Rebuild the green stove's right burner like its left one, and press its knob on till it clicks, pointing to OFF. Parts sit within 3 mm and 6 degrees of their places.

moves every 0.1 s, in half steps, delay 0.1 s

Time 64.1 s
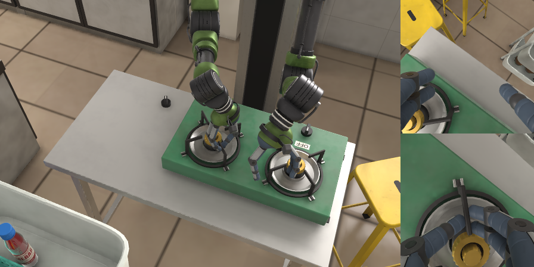C553 R522765446493597475407484467004t500489645i512510646m488511647e508723540 L556739403508591458402500483079t500549645i512453647m488453646e583742496

Rt500490500i500509500m500509499
Rt500492500
Rt500495501
Rm500502500
hold
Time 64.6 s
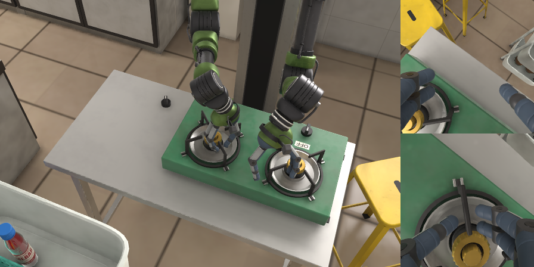C553 R522765446493597475407484467023t500480646i512520646m488520646e508723540 L556739403508591458402500483079t500549645i512453647m488453646e583742496

R500496502
hold
hold
R499496504
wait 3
R500470502t500495500i500505500m500505500
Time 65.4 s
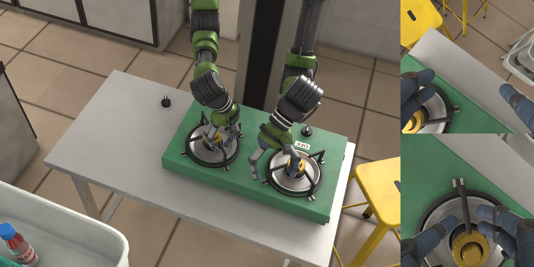C553 R522765446493597475407484467023t500480646i512520646m488520646e508723540 L556739403508591458402500483079t500549645i512453647m488453646e583742496

R498446502498496498500t500492500i500508500m500508500
R486430503489484498500
R474438504483472498500
R467452497475464500500t500498500
R468464485470464503500
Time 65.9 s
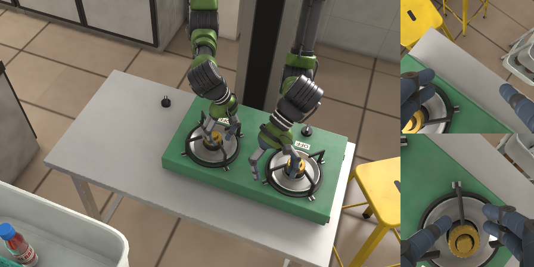C553 R519755446497595468411483458038t500472646i512527646m488527647e505723540 L556739403508591458402500483079t500549645i512453647m488453646e583742496

R470474476464466506500
R471478474463468510500
R470484478467468516500
R468486485470468519500
R467490491472468523500
